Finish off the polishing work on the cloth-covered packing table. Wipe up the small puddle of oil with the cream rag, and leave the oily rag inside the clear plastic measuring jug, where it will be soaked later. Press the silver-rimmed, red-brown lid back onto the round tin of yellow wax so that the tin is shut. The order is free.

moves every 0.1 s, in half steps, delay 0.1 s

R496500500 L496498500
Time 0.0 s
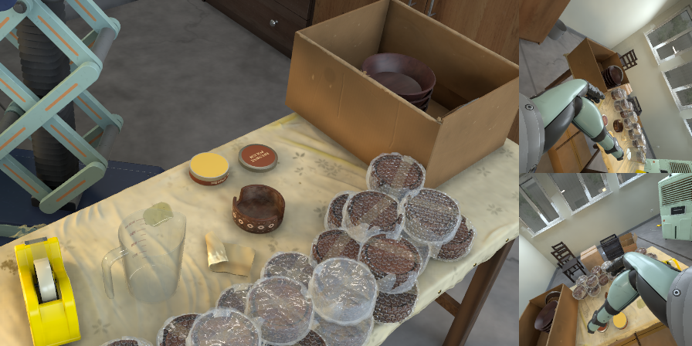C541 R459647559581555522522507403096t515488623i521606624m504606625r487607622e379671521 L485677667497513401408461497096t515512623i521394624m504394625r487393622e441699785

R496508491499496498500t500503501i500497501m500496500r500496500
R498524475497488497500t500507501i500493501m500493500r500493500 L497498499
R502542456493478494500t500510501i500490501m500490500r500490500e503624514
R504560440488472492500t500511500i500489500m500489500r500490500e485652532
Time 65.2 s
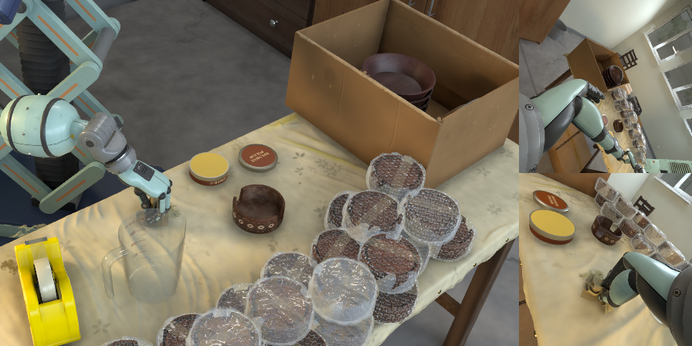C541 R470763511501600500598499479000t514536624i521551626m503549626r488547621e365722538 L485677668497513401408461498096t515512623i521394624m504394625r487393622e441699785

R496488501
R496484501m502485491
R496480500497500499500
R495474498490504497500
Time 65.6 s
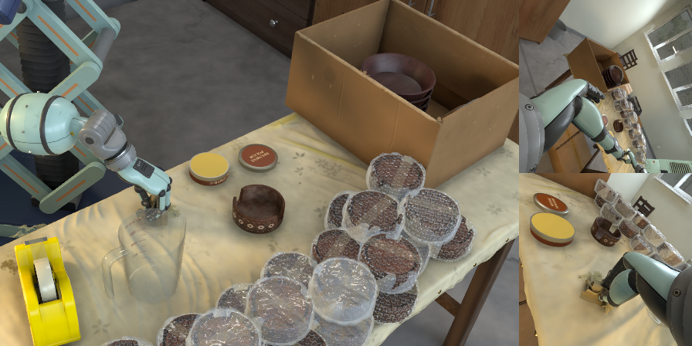C541 R470760511501600500598499479000t514536625i522551626m504549627r488547621e365722538 L485677667497513401408461498096t515512623i521394624m504394625r487393622e441699785

R493468499484506493500
R493460499477506492500
R492452497474508489500
R491448495472508490500
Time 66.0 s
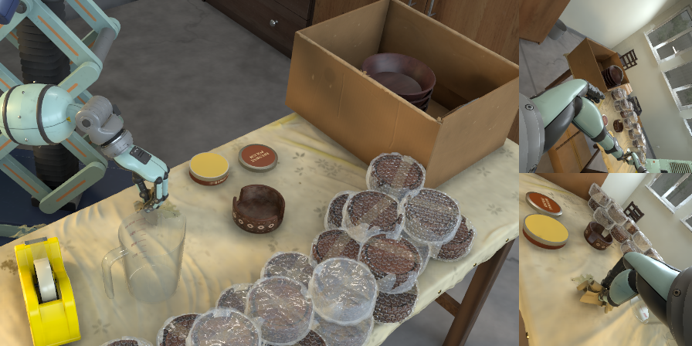C541 R469753510505599486597491475000t514537625i522551626m504550627r488547621e362722538 L485677667497513401408461498096t515512623i521394624m504394625r487393622e441699785

R490448496472508490500
R491450495472508490500
R492454497475508491500
R493466499482506492500
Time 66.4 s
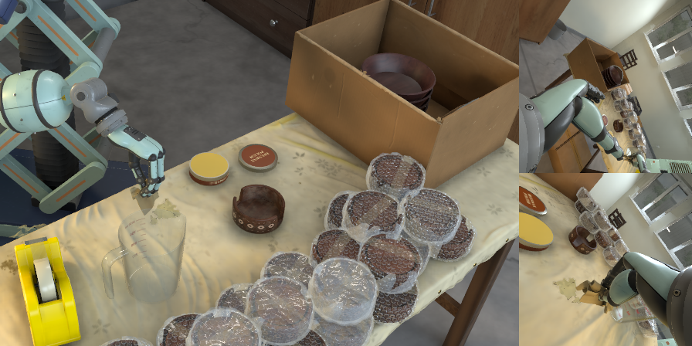C541 R468742508511593465594479472000t514537625i522551626m504550627r488547621e359724541 L485677667497513401408461498096t515512623i521394624m504394625r487393622e441699785

R495478498487504494500
R497488497
R497496499497502499500
hold
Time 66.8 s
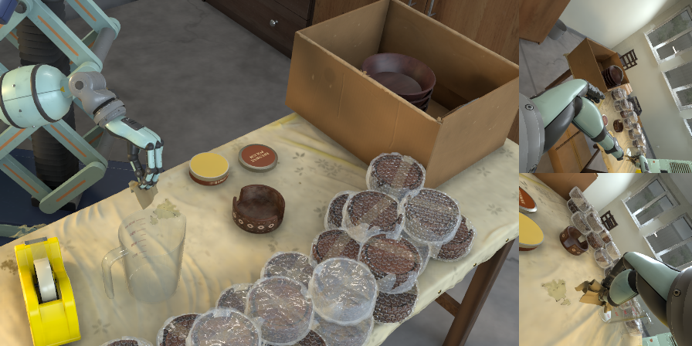C541 R467738507513590457592473472000t514537625i522551626m504550627r488547621e358725542 L485677667497513401408461498096t515512623i521394624m504394625r487393622e441699785

hold
R496498501
R496500501
R494512500506498504500
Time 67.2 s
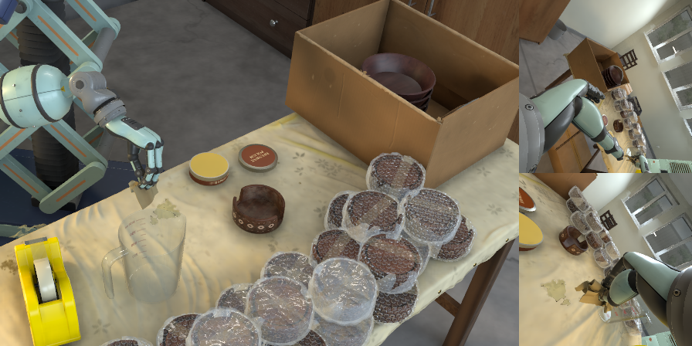C541 R467738507513589457592473471000t514537625i522551626m504550627r488547621e358725542 L485677667497513401408461498096t515512623i521394624m504394625r487393622e441699785

R489526500513498510500
R487538501517498515500
R486548502520496518500
R486552502522496517500
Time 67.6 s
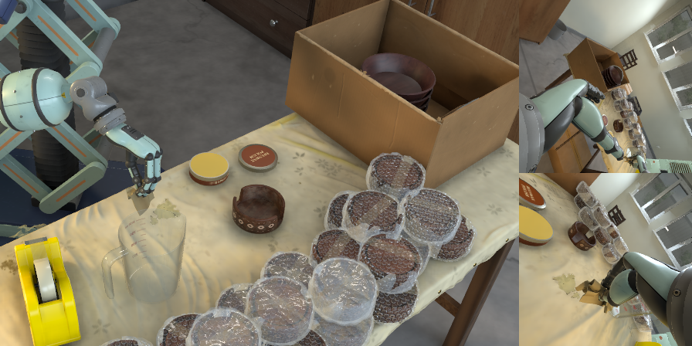C541 R466745507506594466594483471000t514537625i522551626m504550627r488547621e358724541 L485677667497513401408461498096t515512623i521394624m504394625r487393622e441699785

R487550501519496516500
R496542501513498512500
R505536502509498507500
R510534503
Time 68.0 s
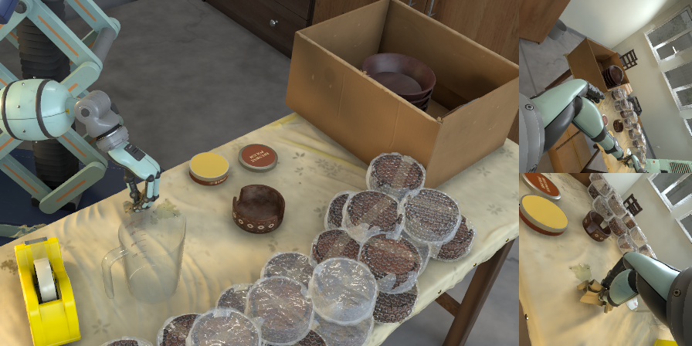C541 R464755508496597478596497472000t514537625i522551626m504550627r488547621e360722539 L485677667497513401408461497096t515512623i521394624m504394625r487393622e441699785

R512530504
R514526509
R516520517
R513512533e532506498
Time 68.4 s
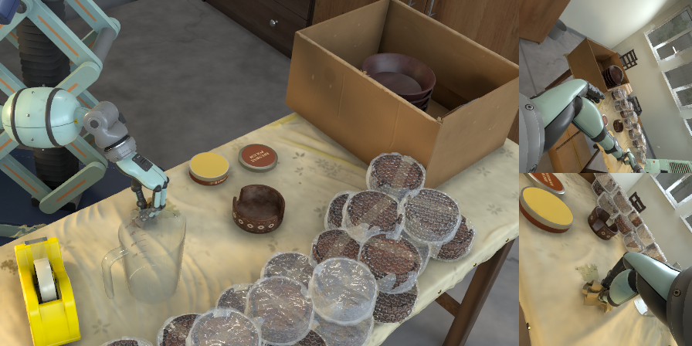C541 R468762509496598479596498472000t514537625i522551626m504550627r488547621e363723539 L485677667497513401408461497096t515512623i521394624m504394625r487393622e441699785

R512504545
R512502536
R512502514
R511500485
